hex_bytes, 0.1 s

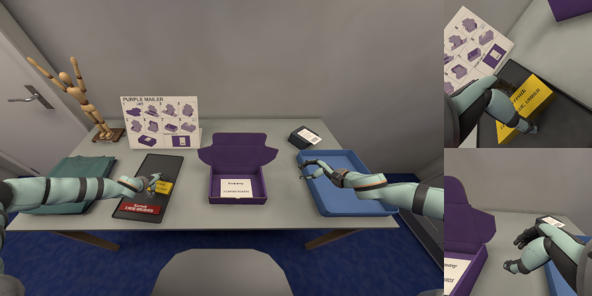R 319 507 330, -65 74 18, 27 0 96, 36, tips 12 15 105, 18 63 106, 3 64 105. L -304 666 348, 0 100 1, -23 1 -97, 69, tips 13 2 105, 17 -80 107, 3 -80 105. Base. Head 0 45. Camera 684, 0 74 67, 100 0 0

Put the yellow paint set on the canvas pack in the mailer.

8008008008008008008E180080080080080080080080080080080080080080080032E8027E0800800800800800817800800800800800800
